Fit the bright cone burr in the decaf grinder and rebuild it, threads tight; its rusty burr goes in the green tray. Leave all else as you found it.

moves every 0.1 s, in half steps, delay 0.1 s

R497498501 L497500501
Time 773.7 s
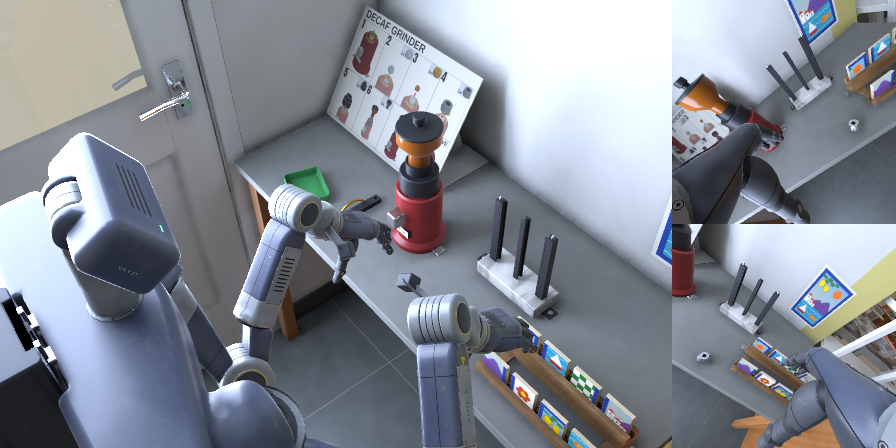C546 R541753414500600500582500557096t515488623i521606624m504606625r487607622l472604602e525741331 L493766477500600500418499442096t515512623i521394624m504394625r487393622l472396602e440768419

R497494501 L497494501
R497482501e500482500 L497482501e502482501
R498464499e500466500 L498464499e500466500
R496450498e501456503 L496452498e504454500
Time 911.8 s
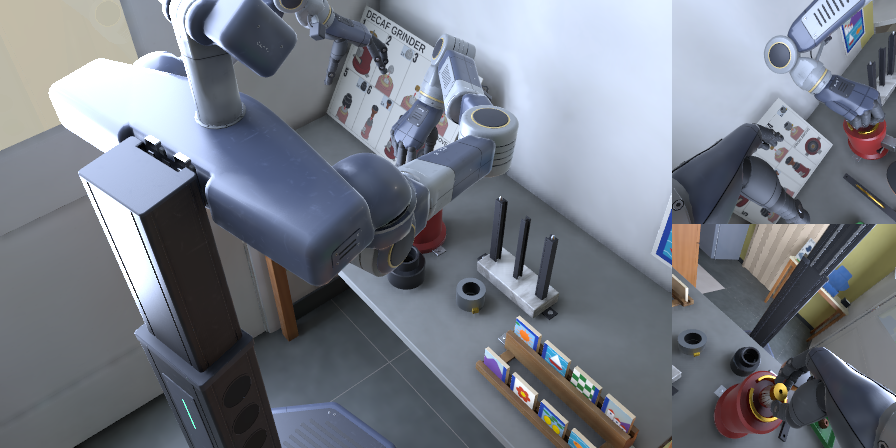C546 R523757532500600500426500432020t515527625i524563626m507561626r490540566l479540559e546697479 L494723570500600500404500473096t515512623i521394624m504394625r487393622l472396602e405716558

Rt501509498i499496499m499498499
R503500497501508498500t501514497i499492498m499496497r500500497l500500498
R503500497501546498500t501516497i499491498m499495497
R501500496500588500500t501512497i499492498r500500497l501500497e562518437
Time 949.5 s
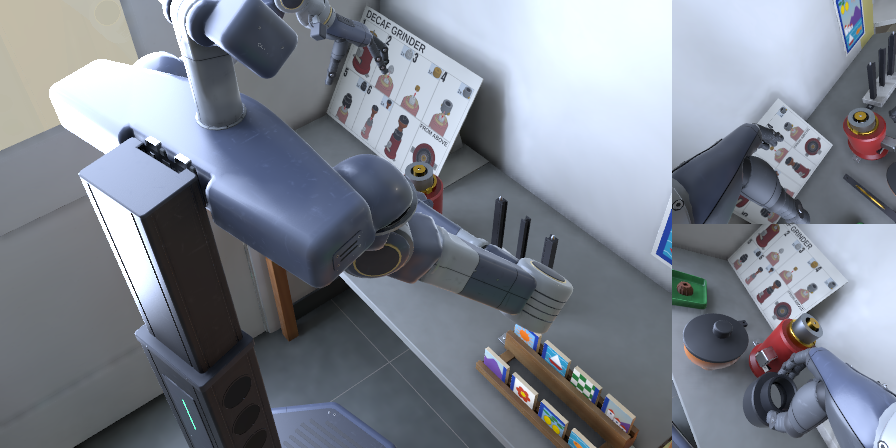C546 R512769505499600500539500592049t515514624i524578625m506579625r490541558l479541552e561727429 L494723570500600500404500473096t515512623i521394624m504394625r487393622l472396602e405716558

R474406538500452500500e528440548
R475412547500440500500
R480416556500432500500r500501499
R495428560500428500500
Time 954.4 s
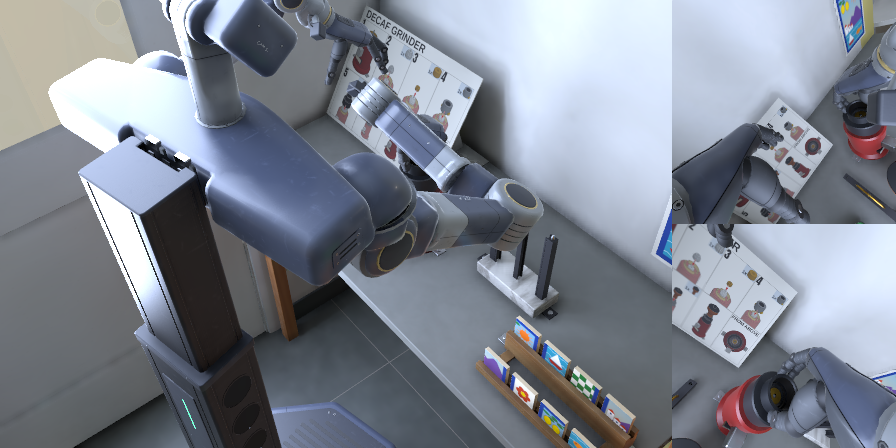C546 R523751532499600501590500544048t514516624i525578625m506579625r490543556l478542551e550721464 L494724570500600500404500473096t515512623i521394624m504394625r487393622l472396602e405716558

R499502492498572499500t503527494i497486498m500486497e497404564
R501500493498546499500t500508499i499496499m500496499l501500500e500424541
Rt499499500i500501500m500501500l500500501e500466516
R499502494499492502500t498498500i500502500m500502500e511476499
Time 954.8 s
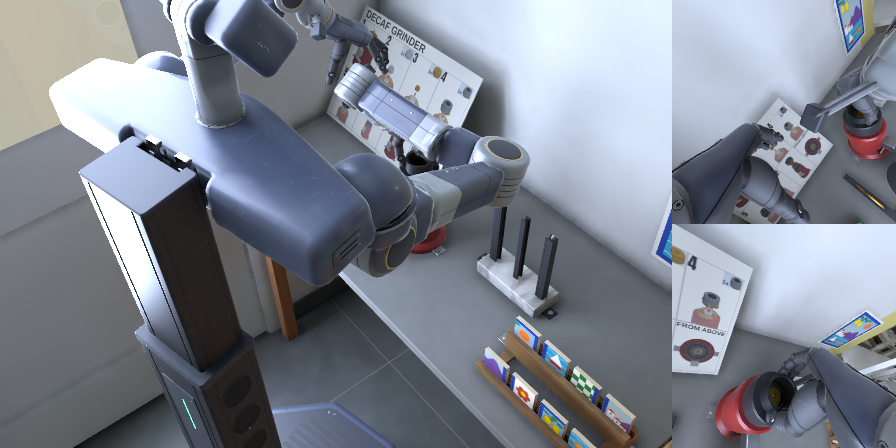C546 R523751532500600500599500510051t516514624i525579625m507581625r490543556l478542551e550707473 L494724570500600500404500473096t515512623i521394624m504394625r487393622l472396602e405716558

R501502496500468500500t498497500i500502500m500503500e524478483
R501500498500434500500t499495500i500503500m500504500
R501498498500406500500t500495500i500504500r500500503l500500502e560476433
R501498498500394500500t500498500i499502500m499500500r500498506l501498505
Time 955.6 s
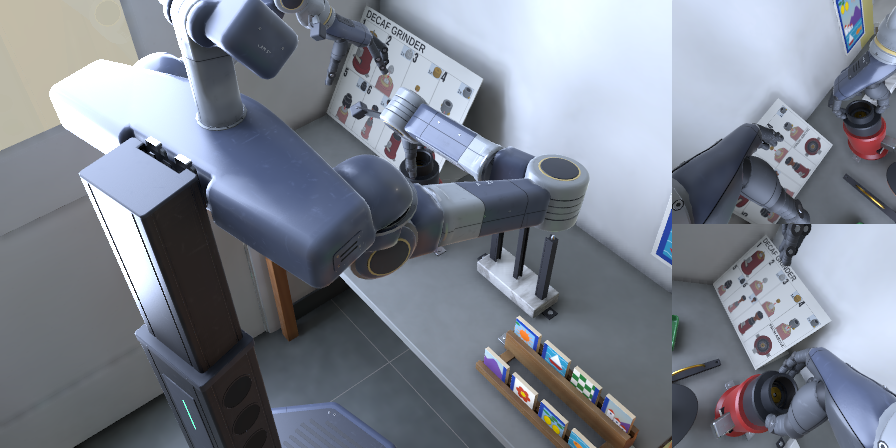C546 R523752532500600499522501598058t515510625i524584625m506583625r490540563l479539558e568699445 L494723570500600500404500473096t515512623i521394624m504394625r487393622l472396602e405716558

R501498498502418501500l500500502
R501498498500422503500r500501501
R500496500502424501500
R500496500502426501500
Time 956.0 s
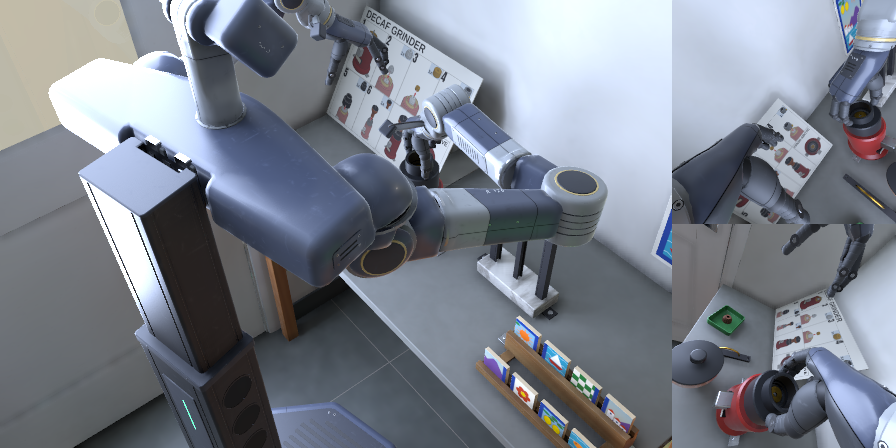C546 R523752532500600499463501593058t515510625i524583625m506583625r490540566l478539559e570697439 L494723570500600500404500473096t515512623i521394624m504394625r487393622l472396602e405716558

R500498500500422500500
R498500499500414500500e486518540
R498500499500406500500
R498498499500400500500e470504576
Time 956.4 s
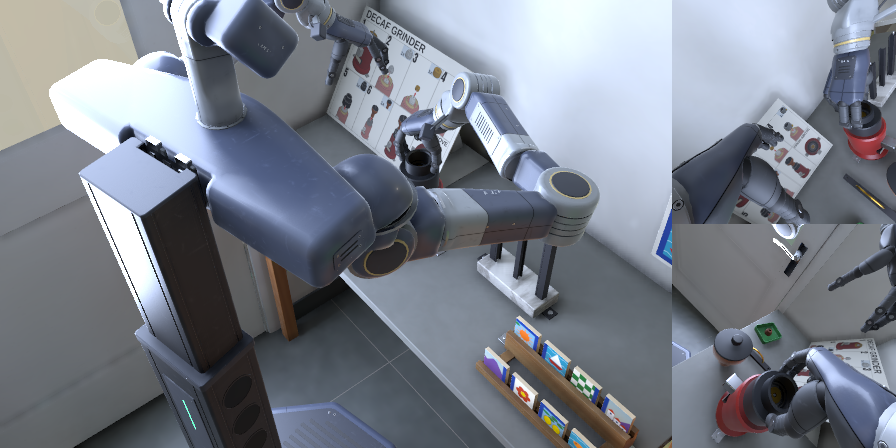C546 R524752532501600499416501554058t515510625i524583625m506583625r490540566l478539559e567702447 L494723570500600500404500473096t515512623i521394624m504394625r487393622l472396602e405716558

R498498499500394500500
R498498499500392500500e448484599
R497500497500392500500t500504500i500496500m500496500
R500500497500390500500i500495500m500495500e428472599
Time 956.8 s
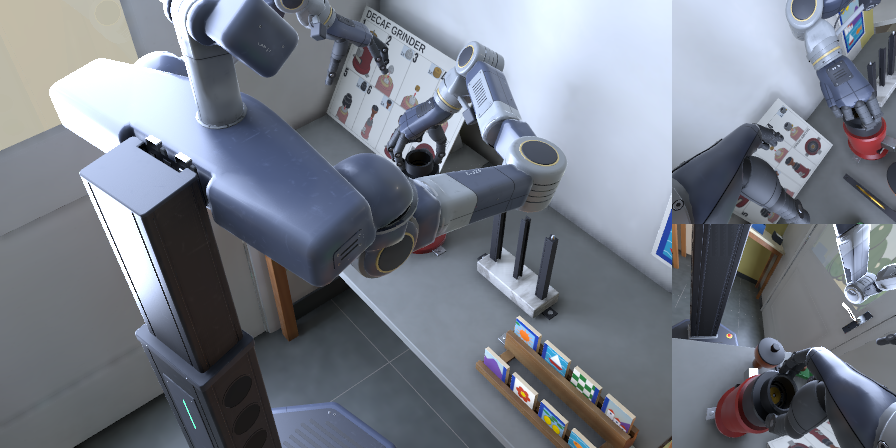C546 R523752532500600500403500477056t515511625i524582625m506582625r490541566l478539559e557699466 L494723570500600500404500473096t515512623i521394624m504394625r487393622l472396602e405716558

R500498497498398499500t500504500i500495500m500495500
R500496497500436497500t500499500i500499500m500499500
Rt501513498i499494499m500494498r500500499l500500499
Rt501528495i498487498m500489497r500500497l501500497
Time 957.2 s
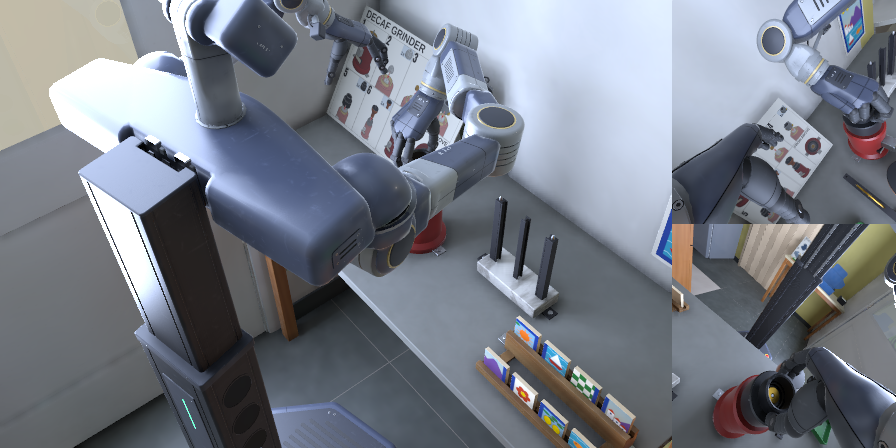C546 R523751532500600500425500434050t515513624i524579625m506578625r490541565l478539559e548696478 L494723570500600500404500473096t515512623i521394624m504394625r487393622l472396602e405716558

Rt503538489i498481496m499483495
R501500496500508500500t503537490r500500497l501501497
R501500496500546500500t504538489i498479496m500481495r500500497l501501498
R501500496501586498500l500500498e559518437
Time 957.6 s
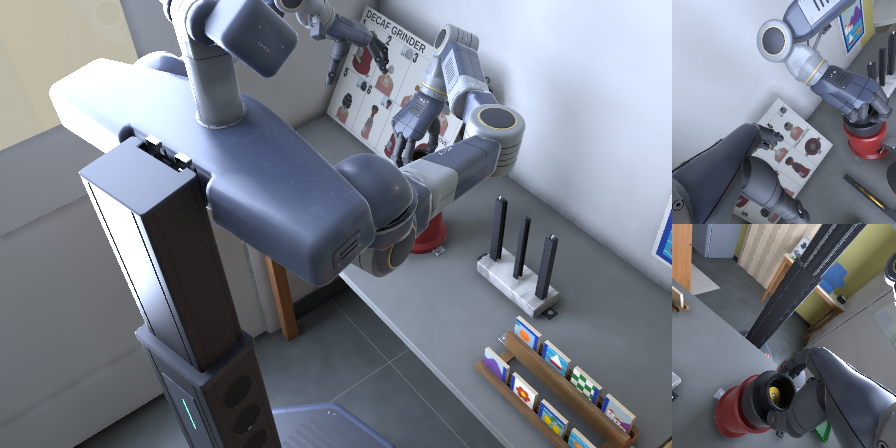C546 R523752532501600500412500453048t514515624i524578625m506577625r490540561l479540555e550697475 L494723570500600500404500473096t515512623i521394624m504394625r487393622l472396602e405716558

R501500496501606498500r500500497l500500498
R501500496500612500500e565522401
R501500496502614501500i498480496r500501497l500501498
R501500496502610501500e545506406
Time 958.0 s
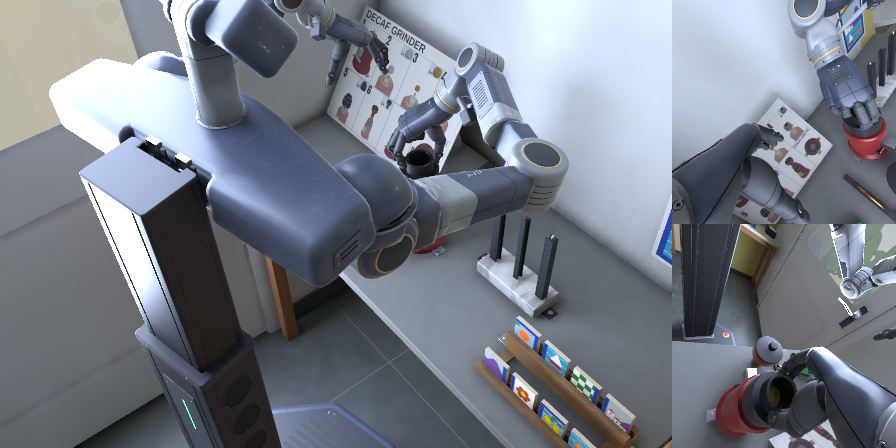C546 R524752532500600499406501533048t513515624i524578625m506578625r490541558l479540553e564701455 L494723570500600500404500473096t515512623i521394624m504394625r487393622l472396602e405716558

R500500497502602501500
R498500496500594500500r499501499l500501498
R498500496500586500500e520464457
R498500496501578498500e513464474
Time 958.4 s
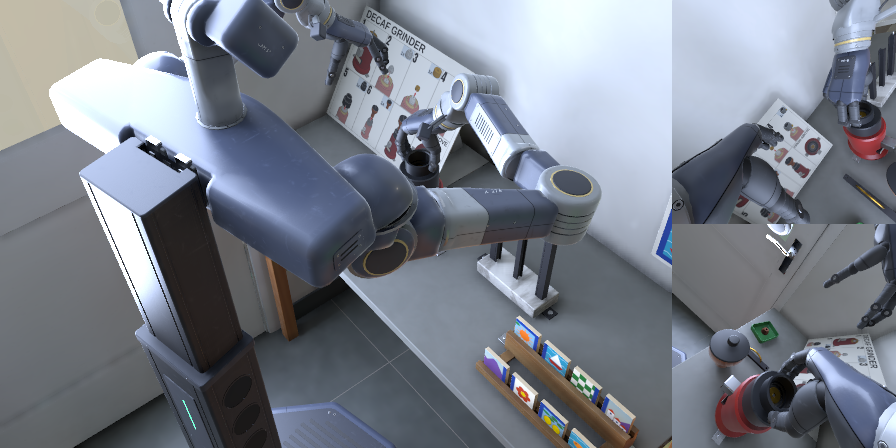C546 R524752532500600499448501585048t513515624i524578625m506578625r490542557l478541551e570697441 L494723570500600500404500473096t515512623i521394624m504394625r487393622l472396602e405716558

R498500496501574498500t506538489r500501499
R498500496500572500500
R498500496500574500500
R497500497498574499500
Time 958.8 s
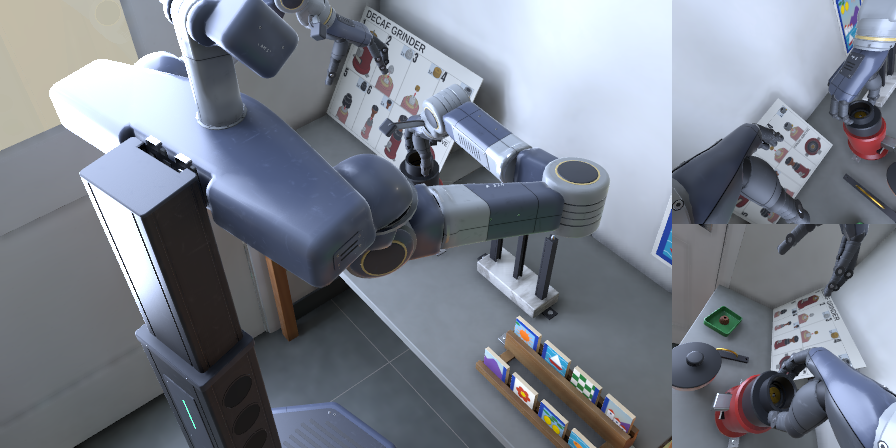C546 R524752532499600499493501600048t513515624i524578625m506578625r490543556l478542551e571692441 L494723570500600500404500473096t515512623i521394624m504394625r487393622l472396602e405716558

R497498497500580497500
R497498497501592498500e473512568
R497498497501604498500e464510586
R497498497500610500500
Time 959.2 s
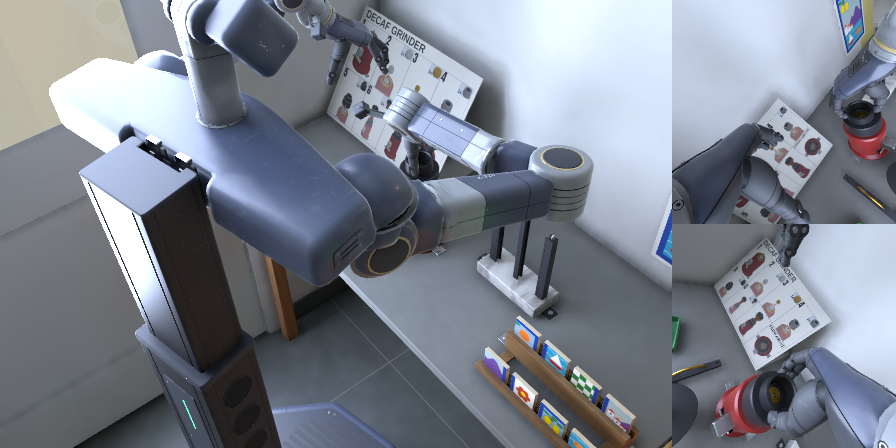C546 R524752532499600500557501582048t514515624i524578625m506578625r490543556l478542551e566695454 L494723570500600500404500473096t515512623i521394624m504394625r487393622l472396602e405716558

R497498500498612499500e439520597
R497498500498612499500t506538489e432504594
R497498497500594497500t504524495i498488498m499489497e441478576
R498498499500554497500t501504500i500498500m500498500e464472545
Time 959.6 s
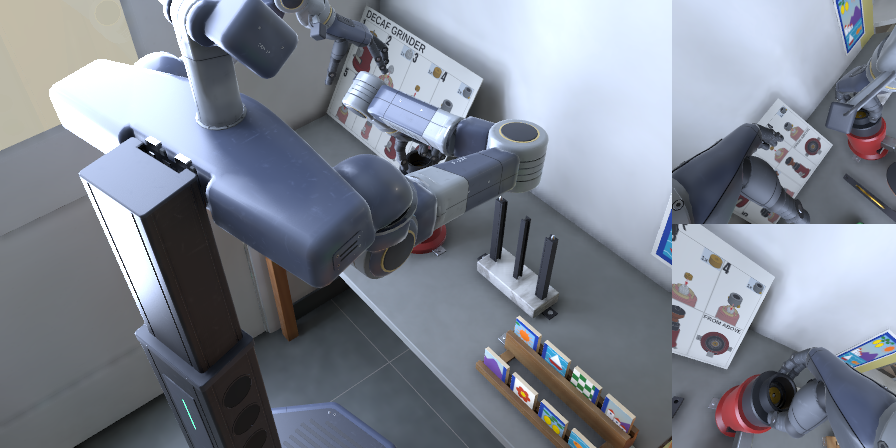C546 R524752532499600501598501518048t514515624i524578625m506578625r490543556l478542551e553695472 L494723570500600500404500473096t515512623i521394624m504394625r487393622l472396602e405716558

R498498499498516499500t500499500i500501500m500501500e485476519
R498498499500488500500t500498500i500502500m501502500e503476500
R498500499500462500500t501497500i500503500m500503500
R500500497500428500500t501494500i500505500m500505500r500499501l500499501e542472454
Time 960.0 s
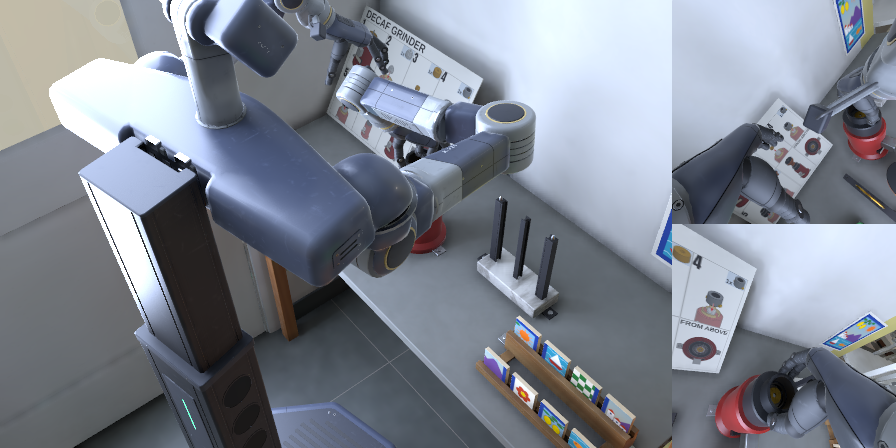C546 R523752532499600500595501530055t514511625i524582625m506582625r490543556l478541551e554691472 L494723570500600500404500473096t515512623i521394624m504394625r487393622l472396602e405716558

R500500497500402500500t501496500m500505500r500497503e559482427
R501498496500392500500t501499500i500501500m500502500r500498506l500499504
R501498496500392500500t500502500i500499500m500499500e555488406
R503496497500396500500t500502500m500498500r500500503l501499506
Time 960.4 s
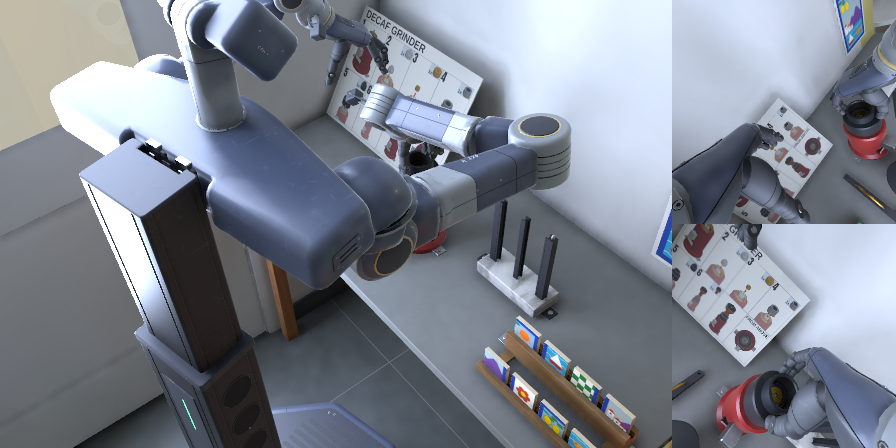C546 R523752532499600499554501584060t515509625i524584625m506585625r490540561l478540554e565687456 L494723570500600500404500473096t515512623i521394624m504394625r487393622l472396602e405717558

R500498497502402501500r500500502e532486423 Le501498498
R500500497502416501500r500500502l501499504
R501498498502428501500r500500502l500500502
R501498498502432501500t500501500r500500502
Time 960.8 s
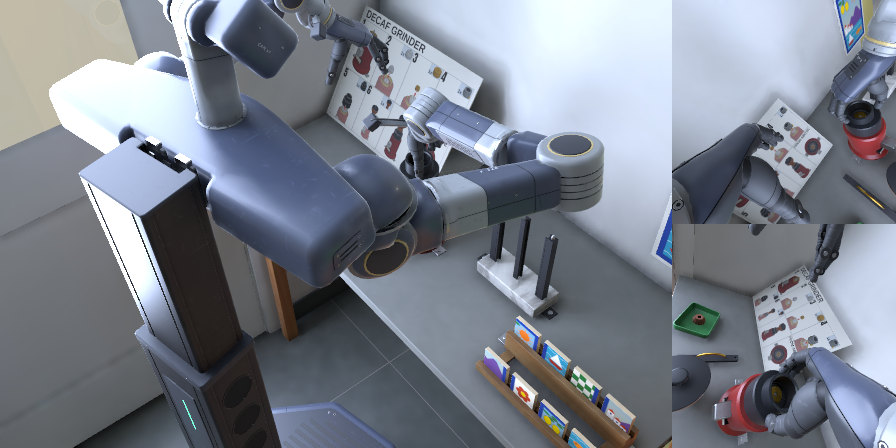C546 R523752531500600499493501600058t515510625i524583625m506583625r490540564l479539559e570684443 L494723570500600500404500473096t515512623i521394624m504394625r487393622l472396602e405716558

R503498500502434501500r500500502
R502498501500434500500
R500498500500434500500e496562505
R497498497502426501500
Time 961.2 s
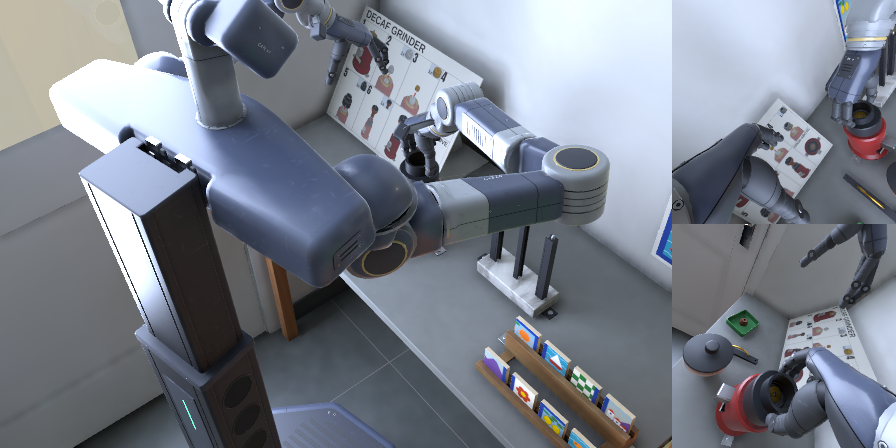C546 R524752532500600499441501581058t515511625i524583625m506583625r490540566l478539560e571691441 L494723570500600500404500473096t515512623i521394624m504394625r487393622l472396602e405716558

R498500496502416501500
R498500499500408500500
R498500499501400498500
R498500499501394498500e457496591
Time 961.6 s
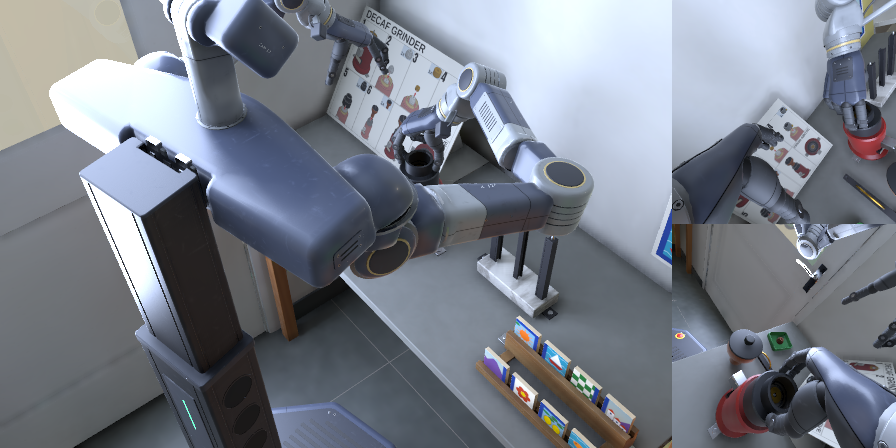C546 R524752532500600500405500532058t515511625i524583625m506583625r490540566l478539560e566700452 L494723570500600500404500473096t515512623i521394624m504394625r487393622l472396602e405716558

R498500499500392500500
R498498499498392499500t500505500i499495500m500495500
R500498497500392497500e425474599
R500498497500404497500t500499500i500495500m500495500
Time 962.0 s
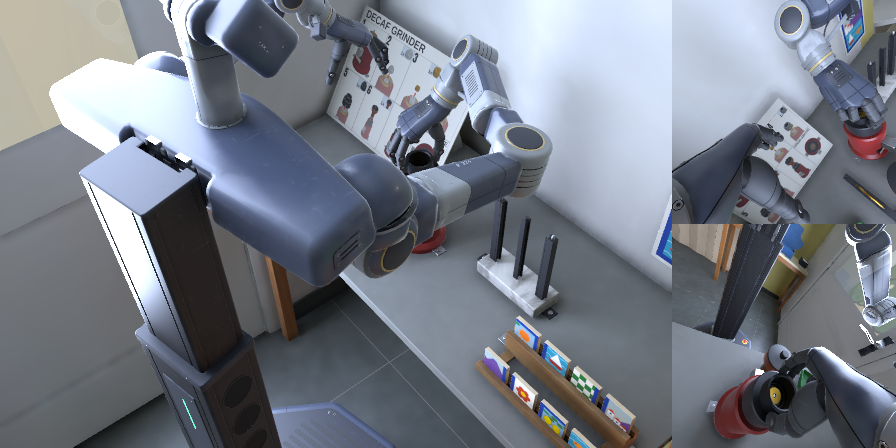C546 R523752532500600500411499454052t515513625i524580625m506580626r490540566l478539560e553697472 L494723570500600500404500473096t515512623i521394624m504394625r487393622l472396602e405716558

R500496497500444497500i500495500m500499500
Rt500510499m500495499r500500499
Rt501527496i499490499m500489497r500500497l501500497
Rt503538490i498483496m500483494
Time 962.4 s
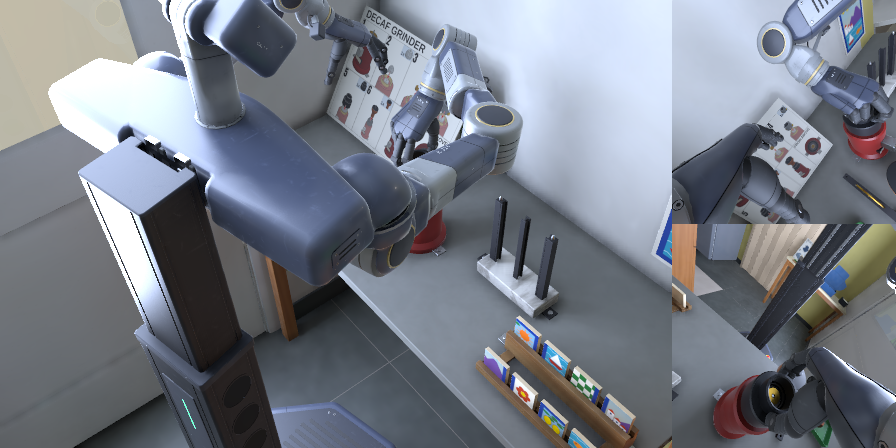C546 R523752532500600500425500434049t515514624i524578626m506578625r490540564l479539558e548695478 L494723570500600500404500473096t515512623i521394624m504394625r487393622l472396602e405716558

R503500497501514498500t503537490i498481496m500483495r500500497
R501500496501556498500t504538489i498479495m500481494r500500497l501500498e540508460
R501500496501594498500l501500498
R502500494500608500500r500500497l500500498e570520407
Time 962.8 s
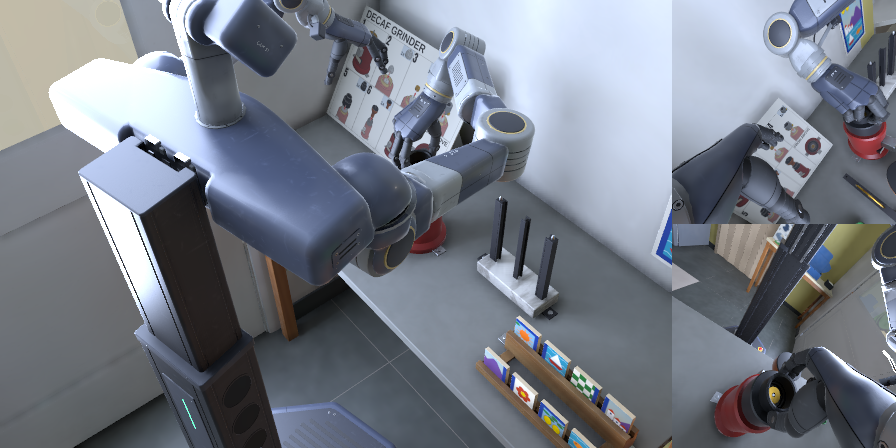C546 R523752532501600500406501466048t514514624i524578625m506577625r490540561l479539555e555697470 L494723570500600500404500473096t515512623i521394624m504394625r487393622l472396602e405716558

R502500494500612500500t505538489l500500498
R501500496500612500500r500501497l500500498e555514398
R501498496502610501500
R501498496502600501500t507538489r500501498l500501498e534478422
